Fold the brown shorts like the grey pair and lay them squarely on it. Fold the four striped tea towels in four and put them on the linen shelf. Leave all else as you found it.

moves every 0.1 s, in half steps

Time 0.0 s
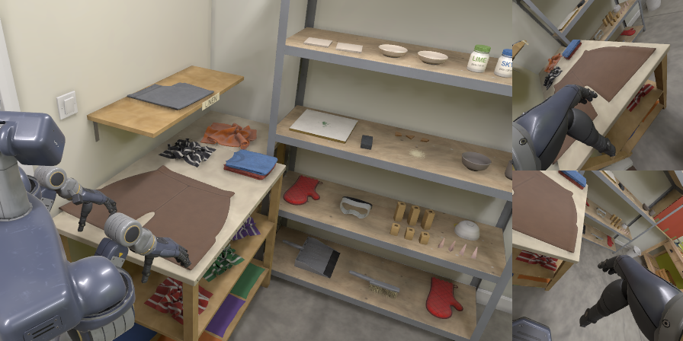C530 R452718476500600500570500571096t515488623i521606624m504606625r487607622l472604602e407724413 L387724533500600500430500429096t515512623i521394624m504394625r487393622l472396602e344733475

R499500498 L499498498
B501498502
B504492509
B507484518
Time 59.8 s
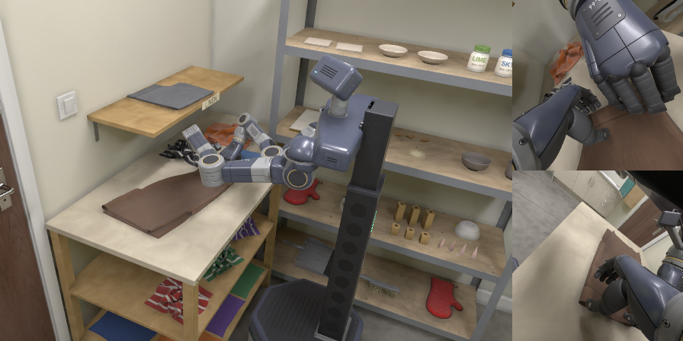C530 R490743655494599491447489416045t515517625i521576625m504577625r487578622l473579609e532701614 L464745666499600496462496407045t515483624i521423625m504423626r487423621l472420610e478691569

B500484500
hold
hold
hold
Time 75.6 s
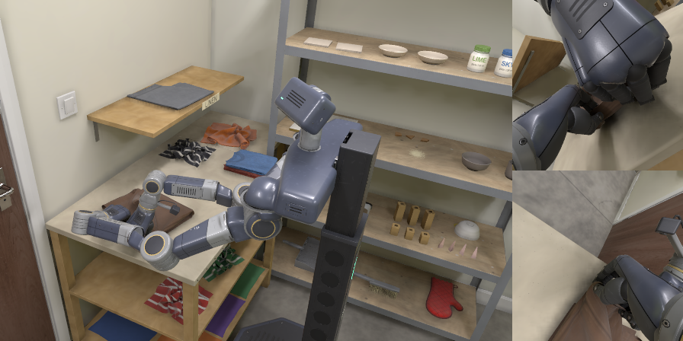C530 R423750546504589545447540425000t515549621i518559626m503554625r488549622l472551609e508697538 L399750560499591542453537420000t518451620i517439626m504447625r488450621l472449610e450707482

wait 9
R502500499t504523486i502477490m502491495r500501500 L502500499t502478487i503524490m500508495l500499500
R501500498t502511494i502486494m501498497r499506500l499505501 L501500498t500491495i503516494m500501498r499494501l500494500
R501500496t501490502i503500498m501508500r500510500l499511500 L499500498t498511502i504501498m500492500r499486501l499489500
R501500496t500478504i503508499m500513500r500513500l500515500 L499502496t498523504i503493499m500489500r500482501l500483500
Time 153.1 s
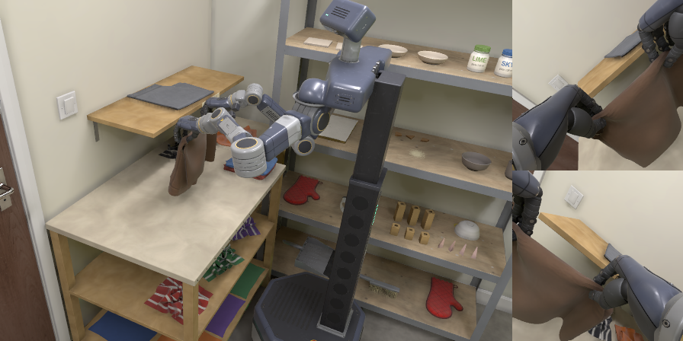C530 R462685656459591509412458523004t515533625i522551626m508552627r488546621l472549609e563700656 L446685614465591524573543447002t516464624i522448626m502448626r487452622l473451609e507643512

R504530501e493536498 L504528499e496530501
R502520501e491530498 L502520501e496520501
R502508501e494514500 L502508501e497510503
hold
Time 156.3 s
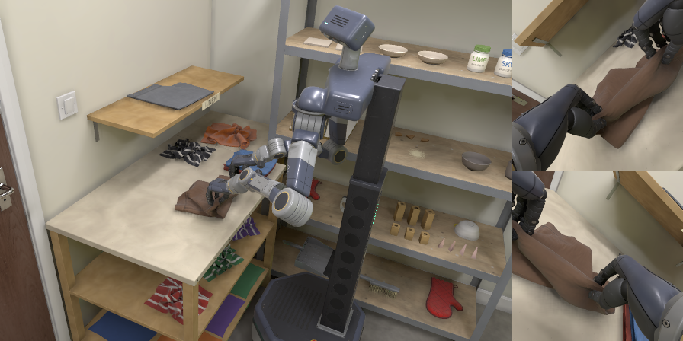C530 R496743641476597505406475525004t515533625i522551626m508552627r488546621l472549609e601715668 L480743599479597515578526443002t516464624i522448626m502448626r487453621l473451609e541679507

R538538486499500496500 L536538486497500497500e513496495
R536536486499500496500 L536536486497500497500e513496495
R530530490 L530528490497500497500e512498497
R521522492499500498500 L523520492e507498496
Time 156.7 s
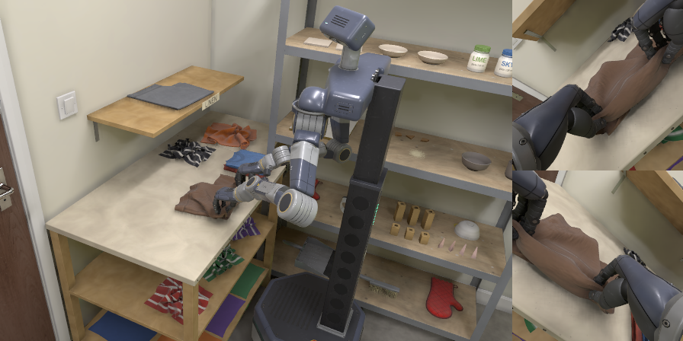C530 R503750639478597505406477525004t515533625i522551626m508552627r488546621l472549609e606715671 L487750597481597513579523442002t516464624i522448626m502448626r487453621l473451609e544679506

R512510497 L512512497
L504504499
L502500499
hold
R501498502 L500498500
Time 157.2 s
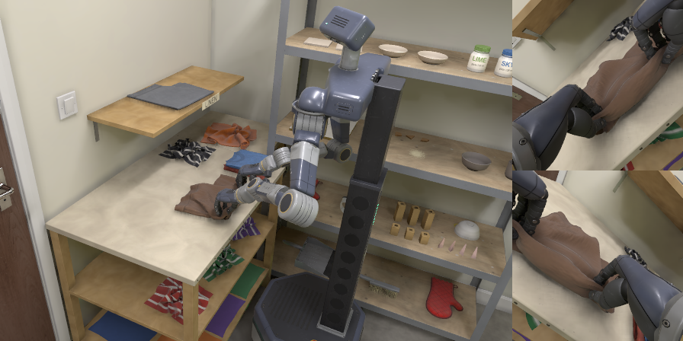C530 R503751638478598505406478525004t515533625i522551626m508552627r488546621l472549609e606715672 L488751596481597513579523442002t516464624i522448626m502448626r487453621l473451609e545679506

R495488503 L495488503e478488495
R487474507501500502500 L487476505500502500500e461476494
R479460514503500505500 L478460510502502501500e455470493
R472450518503500505500 L471448514503500503500e457470493
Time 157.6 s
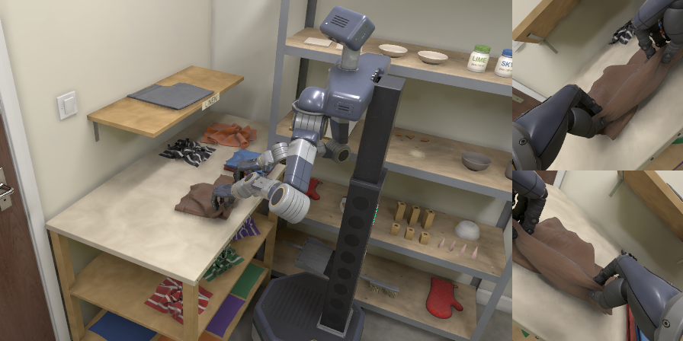C530 R500744640476597506406475524004t515533625i522551626m508552627r488546621l472549609e605715671 L484744598481597514578524442002t516464624i522448626m502448626r487453621l473451609e538675505

R470444518503500505500 L469444516503500505500e460474498
R469444516502498506500 L469444516503500505500e465476501
R470444518502500508500 L470444518504498507500e468480502
R470446518502500508500 L468444519504498507500e474486503
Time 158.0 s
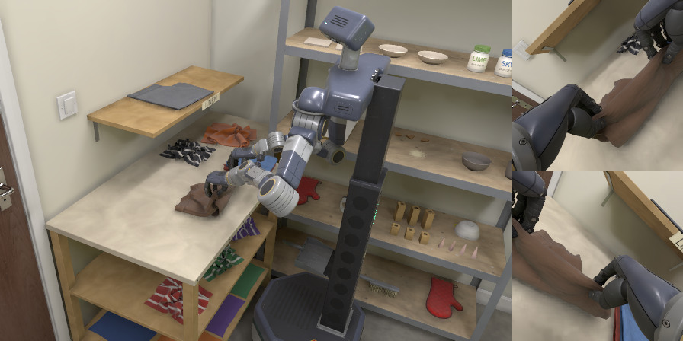C530 R492732644472596508407471524004t515533625i522551626m508552627r488546621l472549609e599715667 L476732602477596517577529443002t516464624i522448626m502448626r487453621l473451609e529669505

R467446517502500508500 L467446517505498505500e474486505
R467448517502500506500 L467450517505498505500e472482503
R475458515502500506500 L473458513503500505500
R482468511 L482468511502500506500
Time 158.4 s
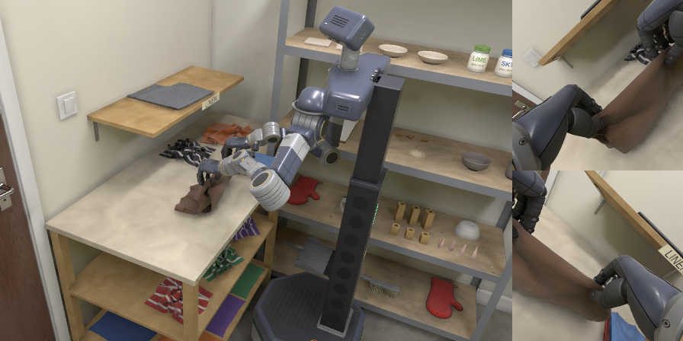C530 R485722647468594509409467523004t515533625i522551626m508552627r488546621l472549609e593715664 L469722605474594519577533445002t516464624i522448626m502448626r487453621l473451609e523665506

R491482506 L493482506
R501494502499500502500
hold
hold
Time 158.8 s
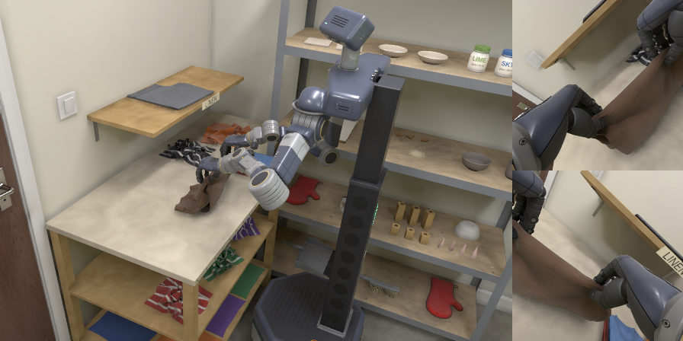C530 R484721648467594508409466523004t515533625i522551626m508552627r488546621l472549609e592715664 L468721605472594520576534445002t516464624i522448626m502448626r487453621l473451609e522665506

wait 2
R502496501 L502498501
R502490501e498492499 L502490501e498490501
R502478501e498480499 L502478501e498478501
R502468501e499468498 L502468501e498468501
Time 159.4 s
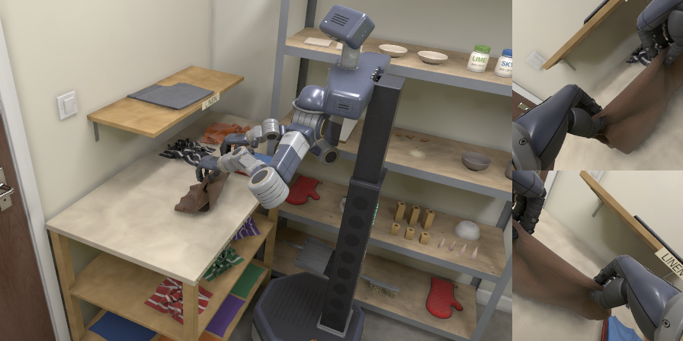C530 R484719648467594508409466523004t515533625i522551626m508552627r488546621l472549609e591713664 L468719605472594520576534445002t516464624i522448626m502448626r487453621l473451609e522663506

R504458501e498462499 L502458501e498460501
R504450501e495460497 L502450501e498454499
R502448501e493460498 L504448501e496452499
R502454501e496460499 L504454499e498454499
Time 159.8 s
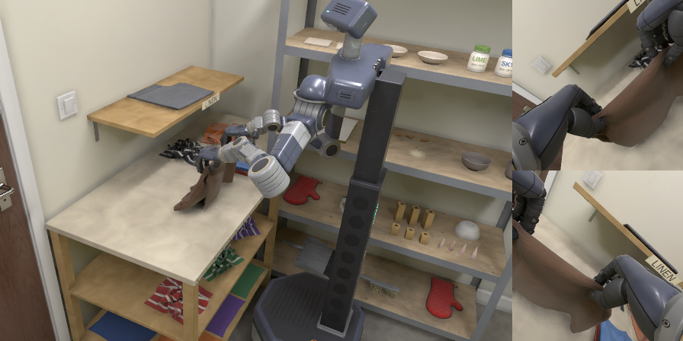C530 R484709648467594508409466523004t515533625i522551626m508552627r488546621l472549609e591705663 L468709606473594520576534445002t516464624i522448626m502448626r487453621l473451609e522653506

R502458501e498460499 L502458499e500458500
R504462501e500460500 L502462501e501462502
R504462501e500460500 L502460501e500462500
R502458501e498460499 L502458501e500460500
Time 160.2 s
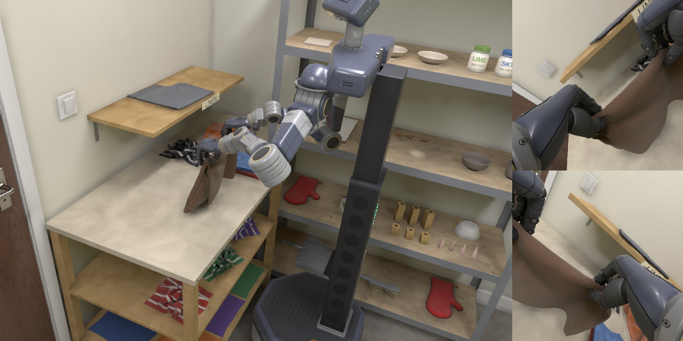C530 R484700648467594508409466523004t515533625i522551626m508552627r488546621l472549609e591696664 L468700605473594520576534445002t516464624i522448626m502448626r487453621l473451609e522644506

R502460501e498460499 L502458501e500460500
R504460501e498460501 L504460501e500460500
R504458501e498460501 L504458501e500458500
R502456501e498460499 L502458501e500458500
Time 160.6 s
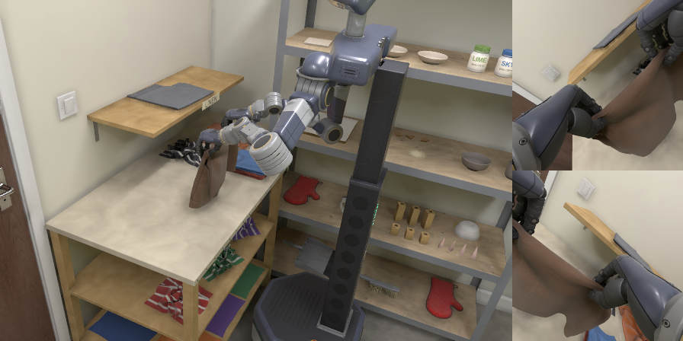C530 R484691648467594508409466523004t515533625i522551626m508552627r488546621l472549609e591687664 L468691605473594520576534445002t516464624i522448626m502448626r487453621l473451609e522635506

R502460501e498460499 L502458501e500460500
R502462501e500460500 L502460501e500462500
R504458501e498460501 L502458499e500458500
R504460501e500460500 L504460499e500460500
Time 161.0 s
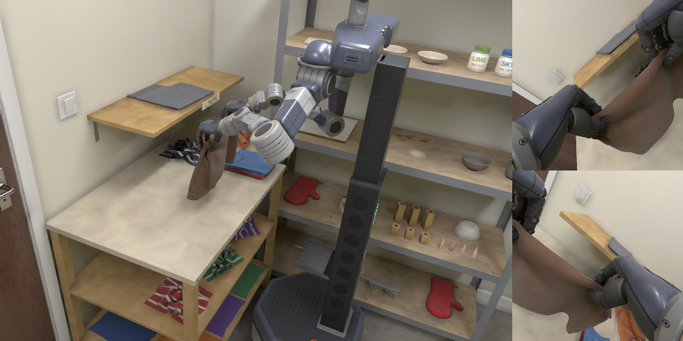C530 R484682648467594508409466523004t515533625i522551626m508552627r488546621l472549609e591678664 L468682605473594520576534445002t516464624i522448626m502448626r487453621l473451609e522626506

R502460501e498460499 L504458501e500460500
R502462501e500460500 L504462501e498462501
R504468501e502460501 L502470501e501468502
R504482501e504472501 L502482501e502482501
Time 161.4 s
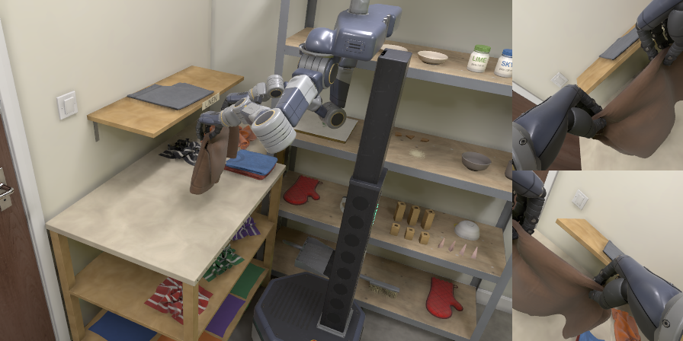C530 R484674648467594509409466523004t515533625i522551626m508552627r488546621l472549609e591669664 L468675605472594520576534445002t516464624i522448626m502448626r487453621l473451609e522618506

Le501494502
hold
hold
hold
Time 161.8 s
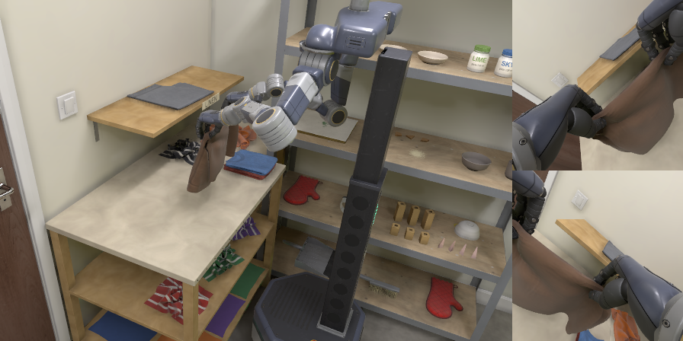C530 R484674648467594508409466523004t515533625i522551626m508552627r488546621l472549609e592668664 L468674605473594520576534445002t516464624i522448626m502448626r487453621l473451609e522618506

hold
hold
hold
hold
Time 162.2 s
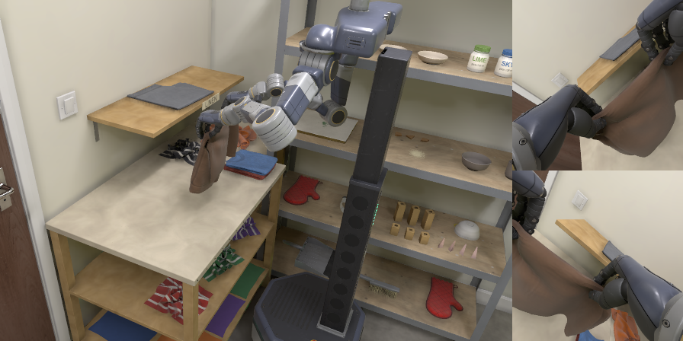C530 R484674648467594508409466523004t515533625i522551626m508552627r488546621l472549609e592668664 L468674605472594520576534445002t516464624i522448626m502448626r487453621l473451609e522618506

hold
hold
hold
hold
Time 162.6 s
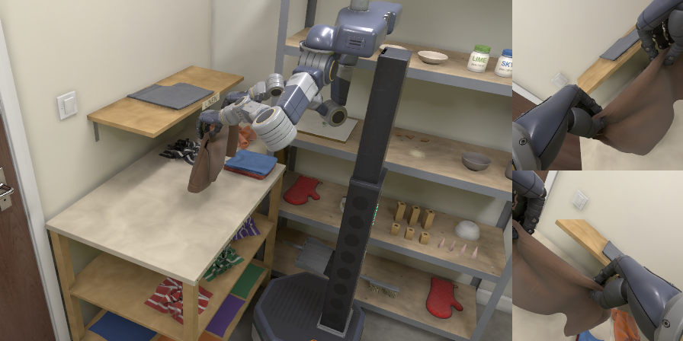C530 R484674648467594508409466523004t515533625i522551626m508552627r488546621l472549609e592668664 L468674605473594520576534445002t516464624i522448626m502448626r487453621l473451609e522618506

hold
hold
hold
hold
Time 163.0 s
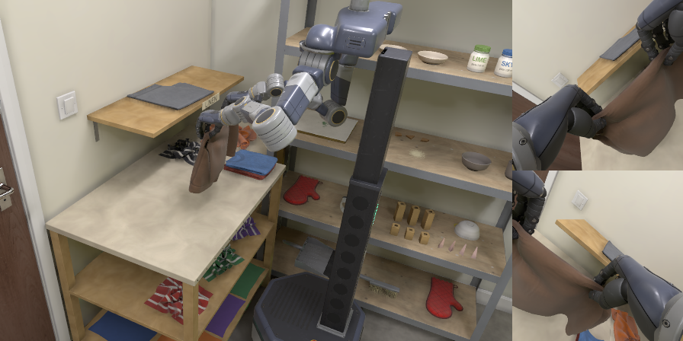C530 R484674648467594508409466523004t515533625i522551626m508552627r488546621l472549609e592668664 L468674605473594520576534445002t516464624i522448626m502448626r487453621l473451609e522618506

hold
hold
hold
hold
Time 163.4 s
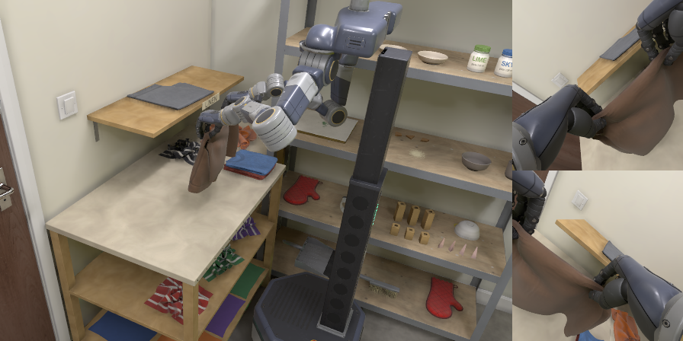C530 R484674648467594508409466523004t515533625i522551626m508552627r488546621l472549609e592668664 L468674605473594520576534445002t516464624i522448626m502448626r487453621l473451609e522618506

R505484511501500504500 L507484511503500503500
R508470523503502510500 L508468523506500509500
R514454536504502515500 L509454535507498513500
R516442543505502519500 L511442543510498516500
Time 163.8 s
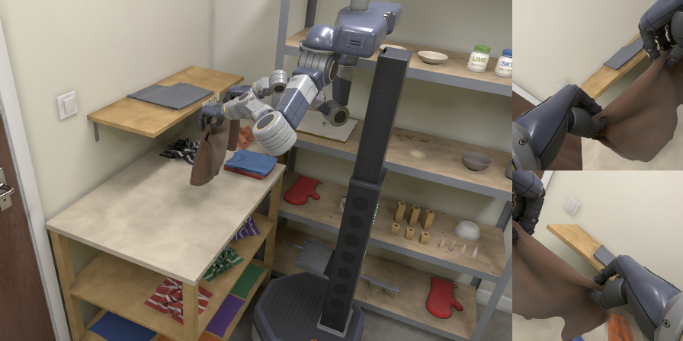C530 R485666653459591511412458523004t515533625i522551626m508552627r488546621l472549609e594668665 L469666611466591524574542447002t516464624i522448626m502448626r487453621l473451609e523622508

R515436548505502519500 L512436546513500517500
R514438546505502519500 L512436544513500517500e492532523
R514438544506502521500 L510438545511498518500e483534529
R513438542506502521500 L508438546513498517500
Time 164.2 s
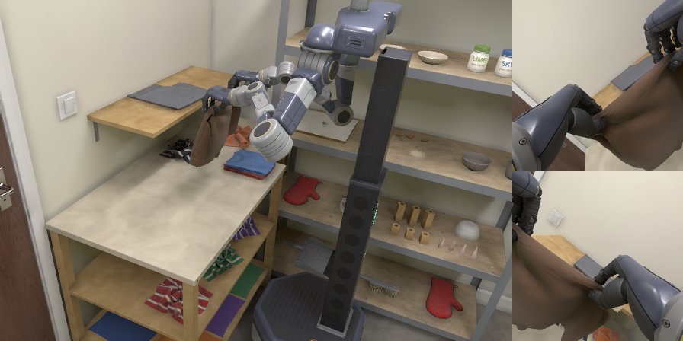C530 R487652663446583515420444522004t515533625i522551626m508552627r488546621l472549609e599668666 L470653621454583532568555453002t516464624i522448626m502448626r487453621l473451609e521630513

R511436543506502521500 L507436544513500517500
R512436544507502519500 L509436543511500518500
R513434542507504519500 L509434543511502518500
R513432542505504517500 L509432543512502515500e464516543
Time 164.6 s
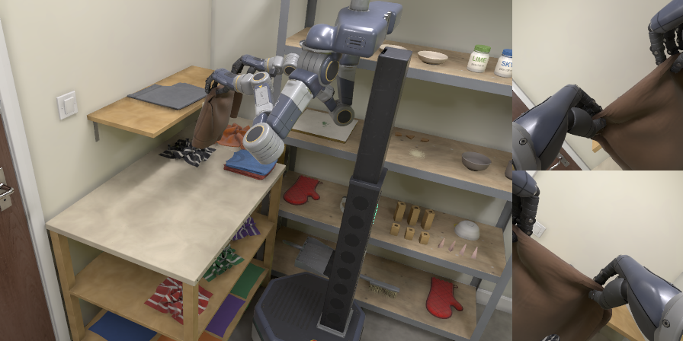C530 R489638673435573520430432521004t515533625i522551626m508552627r488546621l472549609e600668666 L471638631445574539560568457002t516464624i522448626m502448626r487453621l473451609e517637522

R513428542505502517500 L509430543512502515500
R513428540505502517500 L509428543510504516500
R511430541505504517500 L507430542510504514500
R510432539505504517500 L504432540510504514500e457494550
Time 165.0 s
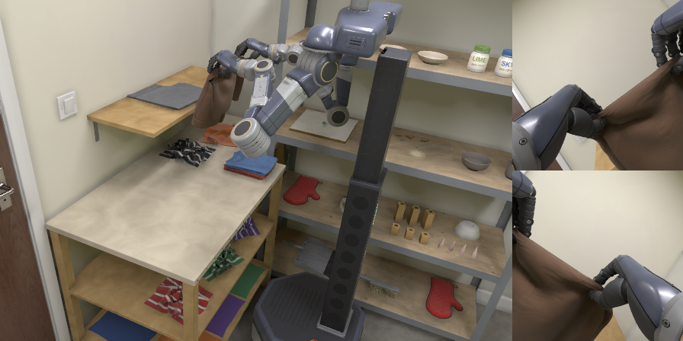C530 R490622682427564524439423520004t515533625i522551626m508552627r488546621l472549609e596668665 L472622641439565546552576462002t516464624i522448626m502448626r487453621l473451609e508639533

R508440537506504517500 L502438539510502516500e459490548
R503444536506504517500 L498444540510502516500e464490545
R496448538504502514500 L488448542509504512500
R484452541503502510500 L479452545506504509500
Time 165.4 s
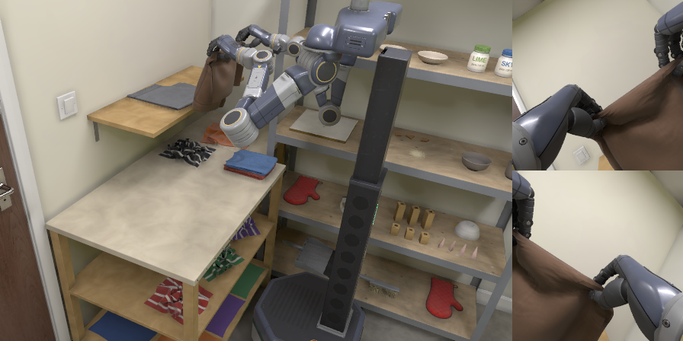C530 R489610691421555528448416518004t515533625i522551626m508552627r488546621l472549609e588668664 L469610650434555551544583466002t516464624i522448626m502448626r487453621l473451609e499636543

R469456545502504508500 L465456546506504507500
R457460549502504506500 L451460550
R451468548502504506500 L445468550503502505500e468466535
R446476547502502508500 L444476548504504507500
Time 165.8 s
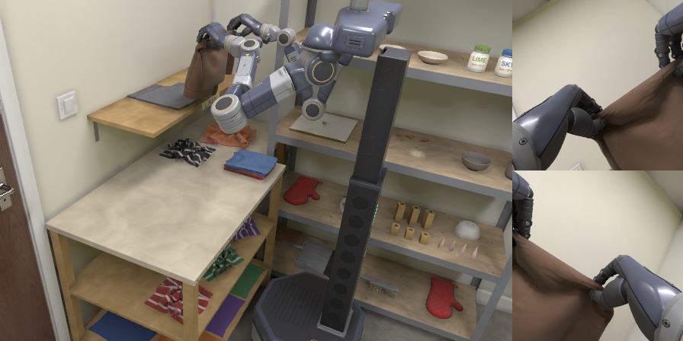C530 R478602701420551531452414519004t515533625i522551626m508552627r488546621l472549609e572664665 L458603662434552554540586467002t516464624i522447626m502448626r487453621l473451609e491629552

R447488541 L443486542
R446494537 L442496538
R441498536502502501500 L441500536502500501500e487484528
R437500537 L437502537
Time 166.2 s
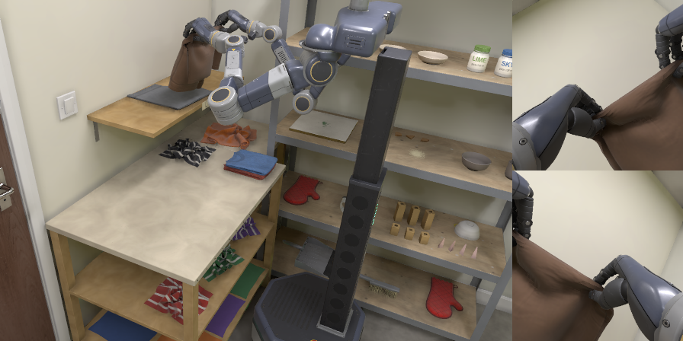C530 R465601710419550532453413518004t515533625i522551626m508552627r488546621l472549609e562660668 L444602671434550555539586468002t516464624i522447626m502448626r487453621l473451609e488625558

R435502538 L433502538
R433500538 L433502536
R433500536 L435504536e489482538
R435502536 L435504536
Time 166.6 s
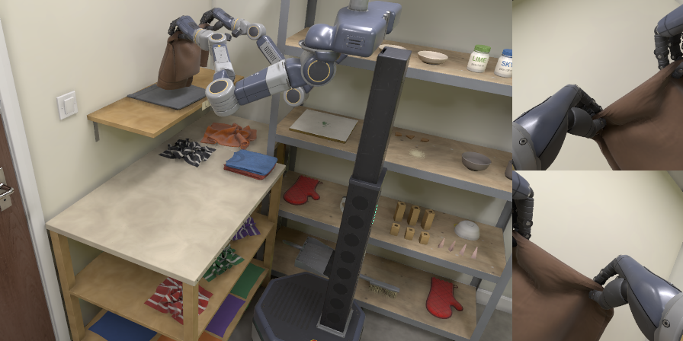C530 R449602719420550532453413518004t515533625i522551626m508552627r488546621l472549609e553654673 L428603680434550555539586468002t516464624i522447626m502448626r487453621l473451609e485622566

R437502535 L434502534
R436502533 L436504533
R436504533 L436506531
R436506533 L434508532e501482558
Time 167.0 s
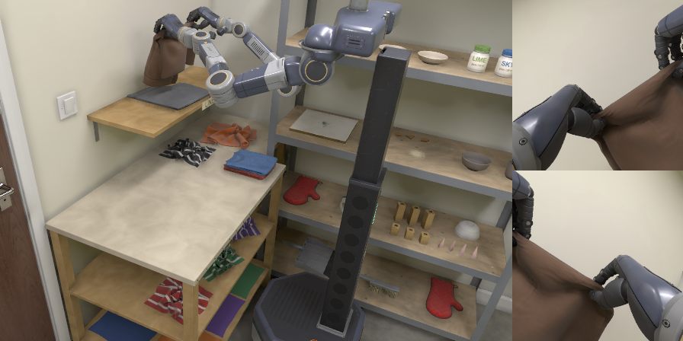C530 R434604727420550532453413518004t515533625i522551626m508552627r488546621l472549609e545647678 L413604688434550555539586468002t516464624i522447626m502448626r487453621l473451609e484619577

R436508533 L434508532e503482567
R438508531 L438508531
R451508525 L453508525
R469504516 L469508516
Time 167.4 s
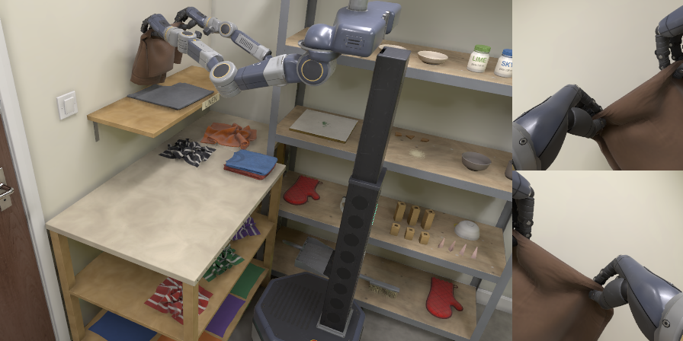C530 R420606734420550532453413518004t515533625i522551626m508552627r488546621l472549609e539638684 L399606695434550555539586468002t516464624i522447626m502448626r487453621l473451609e486616591

R487500505 L487504505
hold
hold
hold
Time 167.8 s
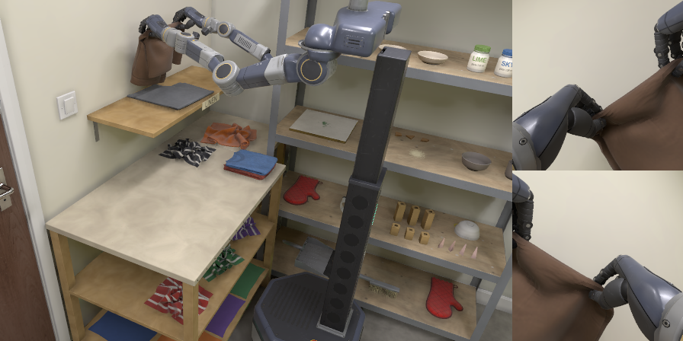C530 R419606735419550532454413518004t515533625i522551626m508552627r488546621l472549609e538636686 L398607696434550555539587468002t516464624i522447626m502448626r487453621l473451609e488617596

hold
hold
hold
R503496495
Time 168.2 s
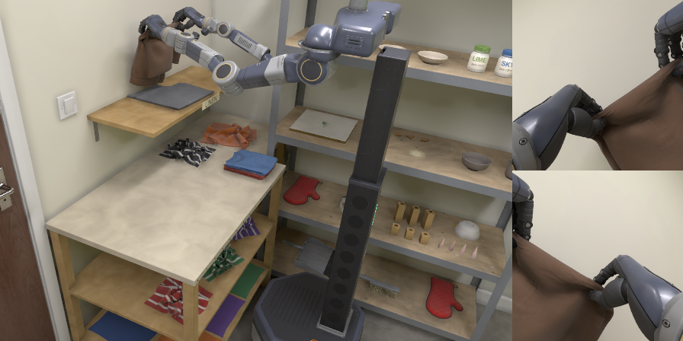C530 R419606735419550532453413518004t515533625i522551626m508552627r488546621l472549609e538636685 L398607696433550555539587468002t516464624i522447626m502448626r487453621l473451609e488617596

R502494493
L509494494500500500500
hold
hold
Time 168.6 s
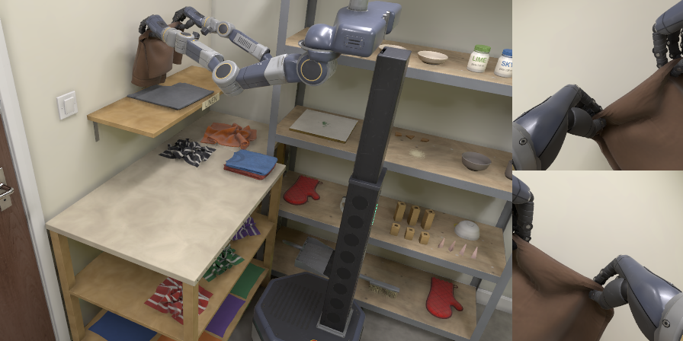C530 R419606734419550532454413518004t515533625i522551626m508552627r488546621l472549609e537636685 L398607696434550555539586468002t516464624i522447626m502448626r487453621l473451609e488617596

hold
hold
hold
hold
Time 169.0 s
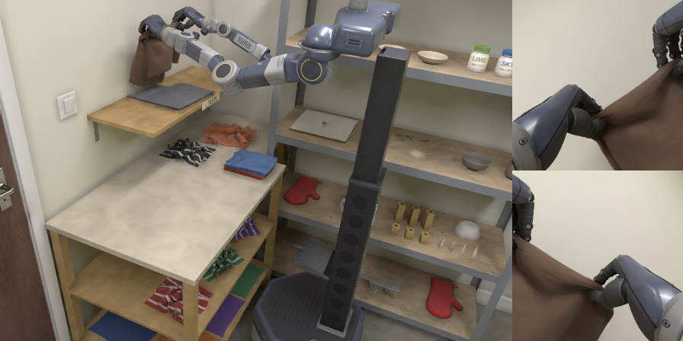C530 R419606734419550532454413518004t515533625i522551626m508552627r488546621l472549609e537636685 L398607696434550555539586468002t516464624i522447626m502448626r487453621l473451609e488617596

hold
hold
hold
hold
